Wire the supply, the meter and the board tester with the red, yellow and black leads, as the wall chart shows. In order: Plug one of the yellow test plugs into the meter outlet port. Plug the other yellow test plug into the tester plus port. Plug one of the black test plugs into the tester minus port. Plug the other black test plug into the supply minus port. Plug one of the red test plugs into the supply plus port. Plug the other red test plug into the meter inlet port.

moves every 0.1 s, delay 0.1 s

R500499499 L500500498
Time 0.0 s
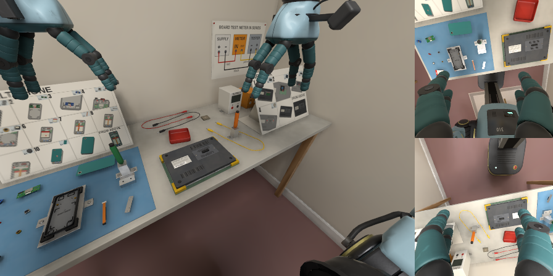C538 R536525328500600500406500466112t519434631i519566631m481566631r481434631e583502277 L433520315500600500594500534112t519566631i519434631m481434631r481566631e423503249

hold
hold
hold
R499500498
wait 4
R500499499t500501500i500499500m500499500r500501500
R500497499t500512500i500488500m500488500r500512500
R500496499
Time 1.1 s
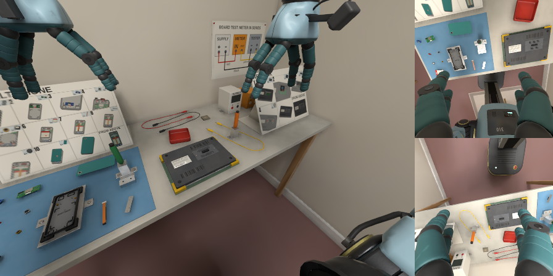C538 R535525328500600500406500466109t519438632i519563632m481563632r481437632e583501277 L433520315500600500594500534112t519566631i519434631m481434631r481566631e423503249

R500496498t500511499i500489499m500489499r500511499
Rt500511499i500490499m500490499r500510499
Rt500512496i500489498m500489498r500511498
Rt500513489i500488492m500488492r500512492
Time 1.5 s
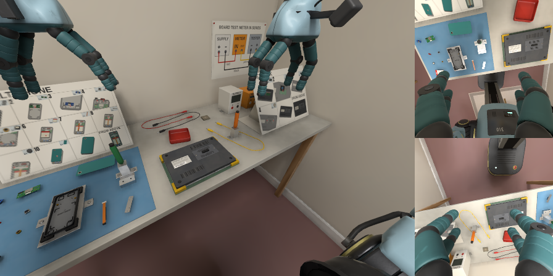C538 R536524328500600500406500466078t519454630i519548631m481548631r481452631e582501277 L433520315500600500594500534112t519566631i519434631m481434631r481566631e423503249

R499499499t500517483i500486486m500486486r500515486
Rt500514485i500484483m500484483r500516483
Rt500510489i500487486m500487486r500513486
Rt500509494i500490490m500490490r500509490 L499499499
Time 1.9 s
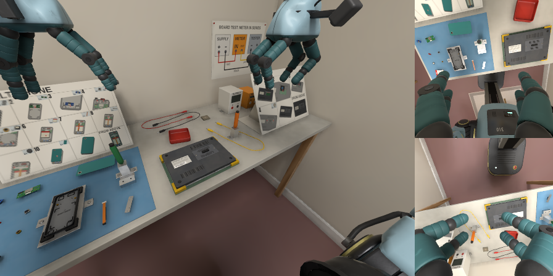C538 R535524328500600500406500466041t519472612i519530615m481530615r481470615e582501277 L433520315500600500594500534112t519566631i519434631m481434631r481566631e423503249

R500497498t500508497i500491494m500491494r500508494 L499497499
R500494498t500503499i500492497m500492497r500508497e500494501 L499494499e500495501
R500488498t500503500i500497499m500497499r500503499e500489501 L500489498e500489501
R500483499t500501499i500499499m500499499r500501499e500483501 L500483498e499482500
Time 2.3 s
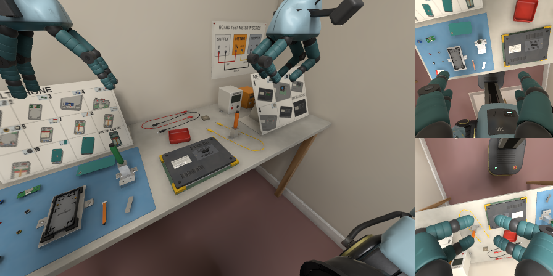C538 R535524328500600500406500466026t519479609i519521609m481521609r481478609e582501277 L433520315500600500594500534112t519566631i519434631m481434631r481566631e423503249

R500478499t500505498i500495497m500495497r500505497e500478501 L500478498e500478501
R500473499t500501500i500499500m500499500r500501500e499474501 L500473499e501475502
R499468499t500503499i500495498m500495498r500505498e497471501 L500468499e503473503
R499465498t500499501i500500501m500500501r500500501e496469501 L500465499e507471503
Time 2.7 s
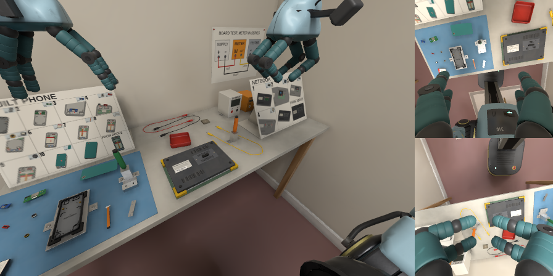C538 R536523328500600500406500466021t519482608i519519608m481519608r481481608e582501277 L433520316500600500594500534112t519566631i519434631m481434631r481566631e423503250

R499465498e496469500 L499466498e507470502
R500468498e498470500 L499468498e505471501
R500470498e499471501 L499470498e502472501
R500471499e499471501 L500471499e501472501
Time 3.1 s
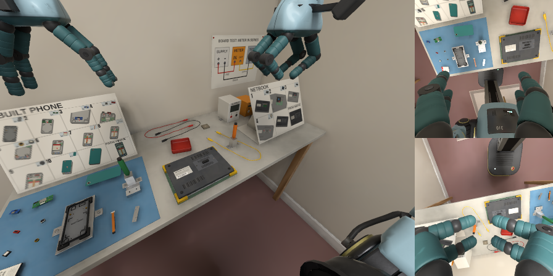C538 R535522328500600500406500466021t519481609i519519609m481519609r481481609e581501277 L433519315500600500594500534112t519566631i519434631m481434631r481566631e425502250

R499470499e499471501 L500471499e501472501
R499471499e499471501 L500472499e499472501
R499471498e499471501 L500471498e500472501
R500472498e500472501 L499472498e499473501
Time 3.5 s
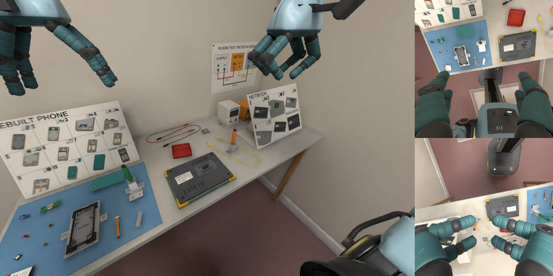C538 R535522328500600500406500466021t519481609i519519609m481519609r481481609e581501277 L433519316500600500594500534112t519566631i519434631m481434631r481566631e425502250

R500470498e499472501 L499470498e502472501
R500471499e499472501 L499471498e500472501
R500470499e498471501 L500470498e502471501
R499471499e499471501 L500471498e500472501
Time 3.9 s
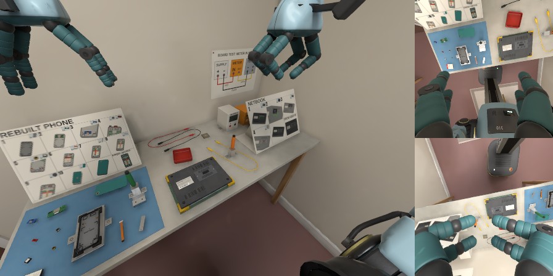C538 R536522328500600500406500466021t519481609i519519609m481519609r481481609e581501277 L433519315500600500594500534112t519566631i519434631m481434631r481566631e425502250

R499470498e499471501 L500470498e502472501
R499471498e499471501 L500472498e499473502
R500471498e499471501 L500471498e501472502
R500471498e499471501 L499471498e501472502
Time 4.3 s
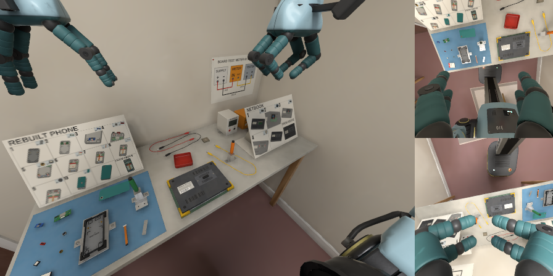C538 R535522328500600500406500466021t519481609i519519609m481519609r481481609e581501277 L433519315500600500594500534112t519566631i519434631m481434631r481566631e425502250

R500472498e500472501 L499472499e499473502
R500470498e499471501 L499471498e501472502
R500471499e499471501 L500472498e500473502
R499471499e499472501 L500472498e499473501
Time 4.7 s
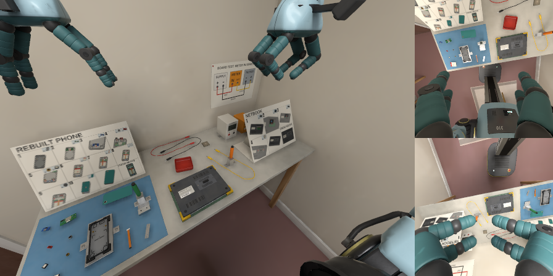C538 R536522328500600500406500466021t519481609i519519609m481519609r481481609e581501277 L433519315500600500594500534112t519566631i519434631m481434631r481566631e425502250

R499472498e499472501 L500472498e498473502
R499472498e500472501 L499472498e499473502
R500471498e499471501 L499471498e501472502
R500470498e499471501 L499471498e501472502
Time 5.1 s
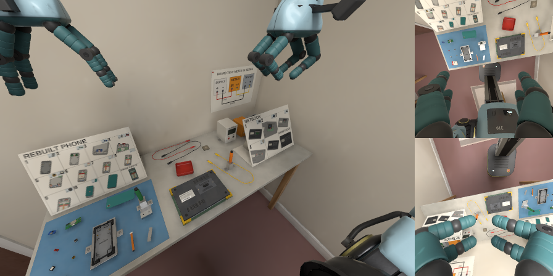C538 R535522328500600500406500466021t519481609i519519609m481519609r481481609e581501277 L433519315500600500594500534112t519566631i519434631m481434631r481566631e425502250

R500472498e500471501 L500472498e498473502
R499475498e501472501 L500476498e494473500
R499481499e502477501 L500481498e493476499
R499486499e501483501 L499486498e495483500
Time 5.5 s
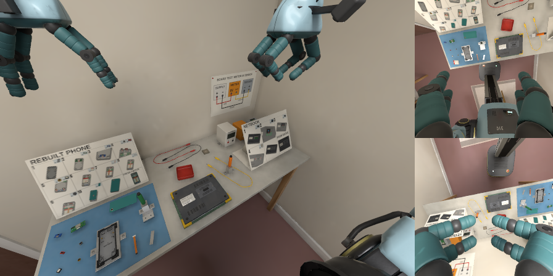C538 R535523328500600500406500466021t519481609i519519609m481519609r481481609e582501277 L433520315500600500594500534112t519566631i519434631m481434631r481566631e423503249

hold
hold
R500498498
hold
hold
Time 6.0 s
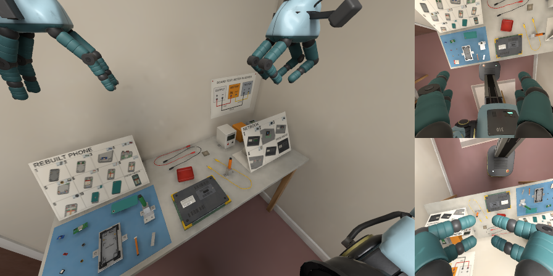C538 R535524328500600500406500466021t519481609i519519609m481519609r481481609e582501277 L433520315500600500594500534112t519566631i519434631m481434631r481566631e423503249

R500499498
R501501500501499501500
R504507503502497504500e508503498
R507514508503495508500e515507496
R511523512504492513500e523512493
R513532515505489517500e531518491
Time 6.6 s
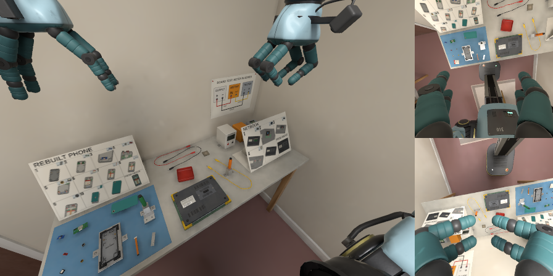C538 R537527330495600502407496463021t519481609i519519609m481519609r481481609e587503275 L433521315500600500594500534112t519566631i519434631m481434631r481566631e423503249

R512542517507485522500e538524489
R506551517510482526500e542532488
R496560514513479531500e545541489
R481565508516476536500e546551491
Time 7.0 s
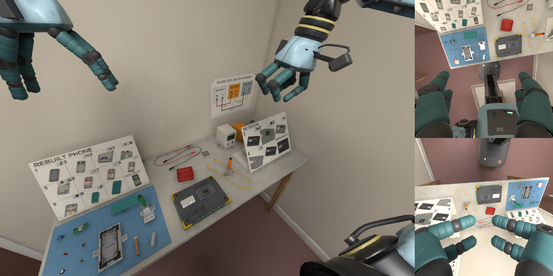C538 R539540336471595506418478447021t519481609i519519609m481519609r481481609e599512272 L433520315500600500594500534112t519566631i519434631m481434631r481566631e423503249

R461565500519474541500e544560496
R440557492521475547500e539568503
R422541486522480554500e531575511
R414521488520491559500
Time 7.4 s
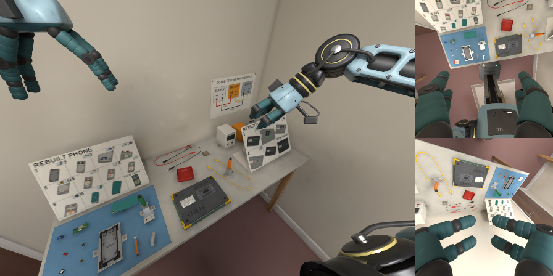C538 R526560337430571509451461422022t519481609i519519609m481519609r481481609e612532272 L433520315500600500594500534112t519566631i519434631m481434631r481566631e422503249

R417504499514505560500
R428500516503519555500
R441512531489531544500e486570540
R450537538474537529500e477563541
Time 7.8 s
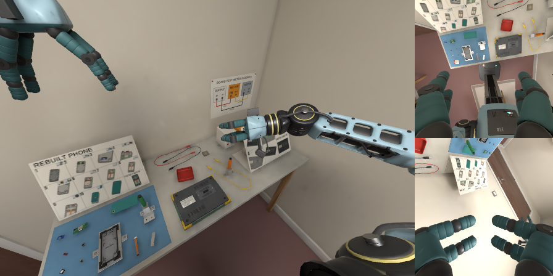C538 R501562338403513519477449417022t519481609i519519609m481519609r481481609e613557281 L433520315500600500594500534112t519566631i519434631m481434631r481566631e422503249

R453567531462536510500e468552544
R453594510455530492500
R457615481452521475500
R466625451454511461500e456518542
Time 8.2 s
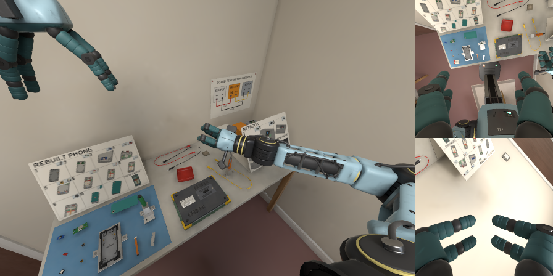C538 R486581349414513549462419455022t519481609i519519609m481519609r481481609e603572294 L433520315500600500594500534112t519566631i519434631m481434631r481566631e423503249

R481623426458501451500e455509540
R501611411463493446500e455501537
R521594408469487444500e457496533
R537574413475483445500e459490530
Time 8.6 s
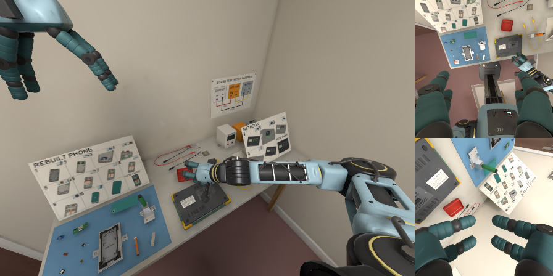C538 R481620327437570533424436490022t519481609i519519609m481519609r481481609e590574306 L433520315500600500594500534112t519566631i519434631m481434631r481566631e423503249

R547555425480482449500e463487526
R550537440484482455500e467489520
R547523455488485462500e473490516
R537513469491488471500e479492512
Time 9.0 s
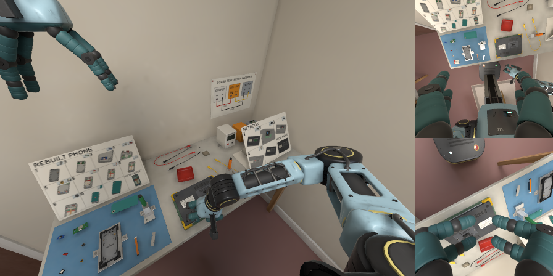C538 R496639304479598507403480482022t519481609i519519609m481519609r481481609e580571312 L433520315500600500594500534112t519566631i519434631m481434631r481566631e423503249

R525506481494493481500e485493508
hold
R505501496
hold
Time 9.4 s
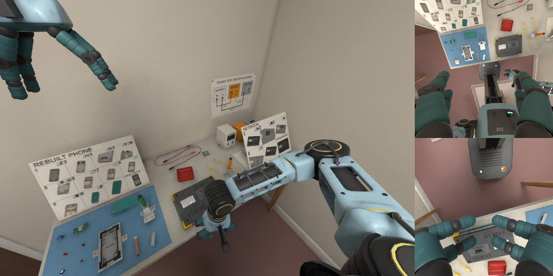C538 R504642297499600500403499475022t519481609i519519609m481519609r481481609e577569314 L433520315500600500594500534112t519566631i519434631m481434631r481566631e423503249

hold
R499499499500500500500
hold
hold
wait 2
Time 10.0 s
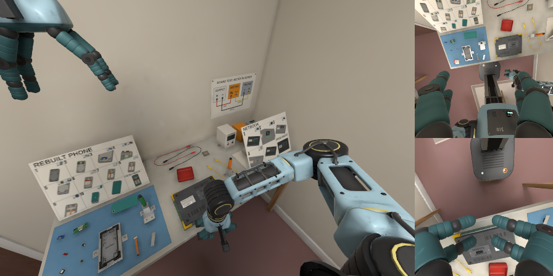C538 R504642297500600499403500475022t519481609i519519609m481519609r481481609e577569314 L433520315500600500594500534112t519566631i519434631m481434631r481566631e423503249

R500499498
hold
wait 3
B502496504
B506489509
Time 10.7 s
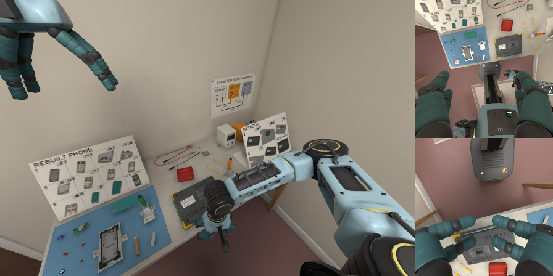C538 R504642297500600500403500475022t519481609i519519609m481519609r481481609e577569315 L433520315500600500594500534112t519566631i519434631m481434631r481566631e423503249

B510481516
B513474522
B517467528
B521460533
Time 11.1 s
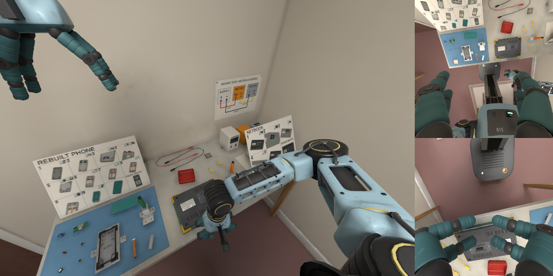C537 R505642297500600500403500475022t519481609i519519609m481519609r481481609e577570315 L433521316500600500594500534112t519566631i519434631m481434631r481566631e424503250

B524454538
B527450542
B530446546
B532442549
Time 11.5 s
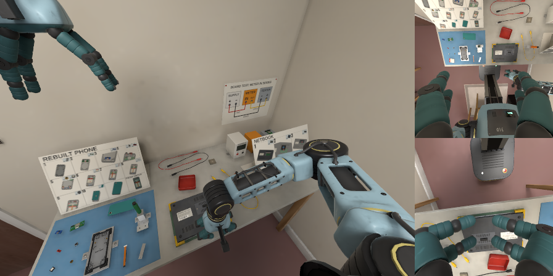C537 R504642297500600500403500475022t519481609i519519609m481519609r481481609e577570315 L433520316500600500594500534112t519566631i519434631m481434631r481566631e423503250

R500500500 B533439552
B534437553
B535436554
B536436554
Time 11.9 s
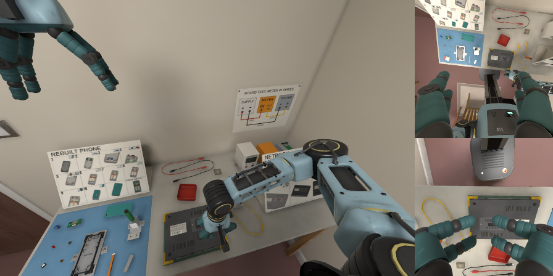C538 R504642297500600500403500475022t519481609i519519609m481519609r481481609e576570314 L433520315500600500594500534112t519566631i519434631m481434631r481566631e423503249

B535437554
B534438553
B533440551
B531444547
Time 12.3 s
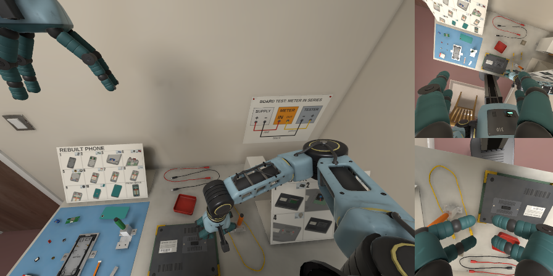C538 R504642297500600499403500475022t519481609i519519609m481519609r481481609e576569314 L433520315500600500594500534112t519566631i519434631m481434631r481566631e422503249

B528448544
B525453540
B522458535
B519465529
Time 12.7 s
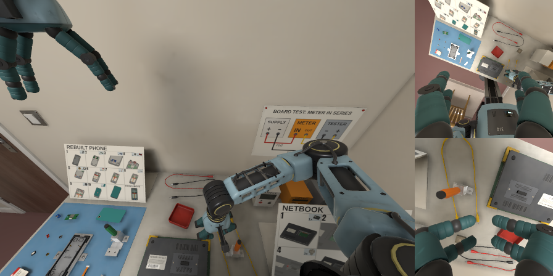C538 R504642297500600499403500475022t519481609i519519609m481519609r481481609e576569314 L433520315500600500594500534112t519566631i519434631m481434631r481566631e422502248

B515471524
B511478518
B507486512
B503494506
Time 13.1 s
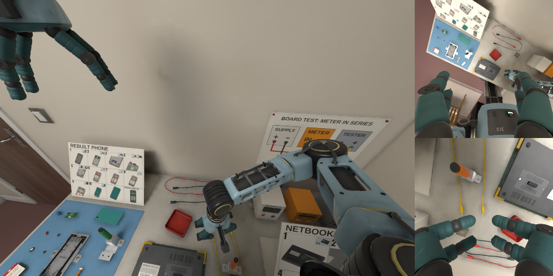C538 R504642296500600499403500475022t519481609i519519609m481519609r481481609e576569313 L433520315500600500594500534112t519566631i519434631m481434631r481566631e422502247

hold
hold
hold
hold
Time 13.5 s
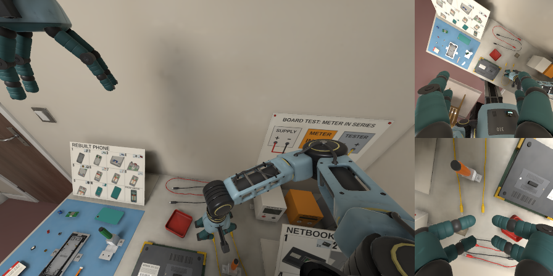C537 R504642297500600500403500475022t519481609i519519609m481519609r481481609e577570315 L433520315500600500594500534112t519566631i519434631m481434631r481566631e423503249

hold
L501500500
hold
hold
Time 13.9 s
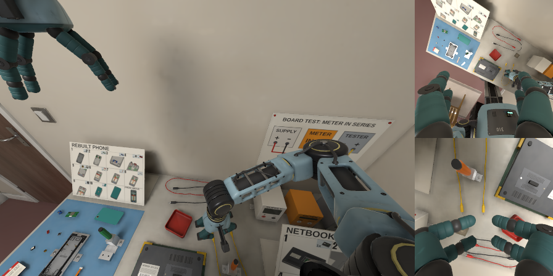C538 R504642297500600499403500475022t519481609i519519609m481519609r481481609e576569314 L433520315500600500594500534112t519566631i519434631m481434631r481566631e423503249

R498507499
R497517501500501500500
R495532503500502500500
R494544504500503500500
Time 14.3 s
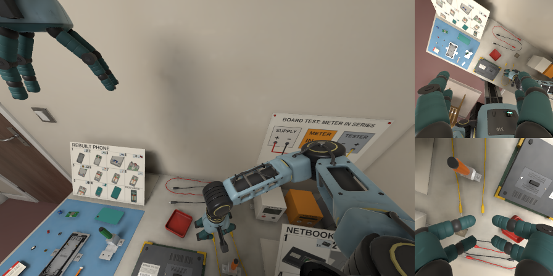C538 R504646298500600499403500476022t519481609i519519609m481519609r481481609e575572314 L433520315500600500594500534112t519566631i519434631m481434631r481566631e423503249

R493556504500503500500
R495562503501503499500
R499562501
R504556499e490523494
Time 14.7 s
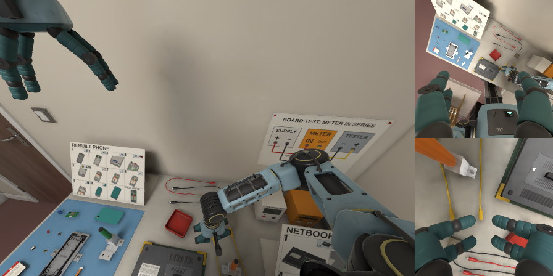C538 R502667299502600499402502479022t519481609i519519609m481519609r481481609e570581313 L433520315500600500594500534112t519566631i519434631m481434631r481566631e423503249

R507543497501500501500e496517494
R508531497501500502500e501511495
R506518497e502506497
hold
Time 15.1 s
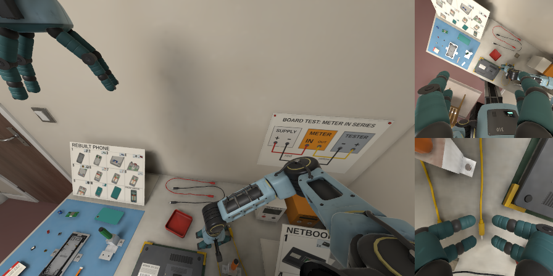C538 R504677299501600500402501479022t519481609i519519609m481519609r481481609e569585312 L433520315500600500594500534112t519566631i519434631m481434631r481566631e423503249

hold
hold
hold
R501502499
R501505499
